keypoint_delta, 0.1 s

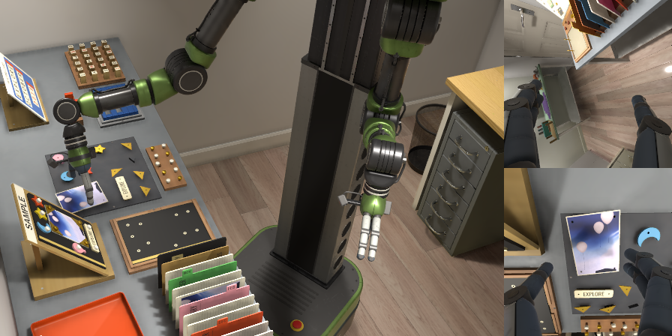R -385 1369 1366, 0 100 2, -48 -1 88, 104, tips 0 -61 146, 12 60 146, -12 60 146. L 350 1174 998, -16 65 -74, 13 76 64, 126, tips 0 75 145, 12 -74 147, -12 -74 147. Base. Camera 1434, 5 68 73, 100 -8 0

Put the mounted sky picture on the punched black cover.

R487529502504501498494500502t500499500i500500500m500500500 L500500500 B500500500
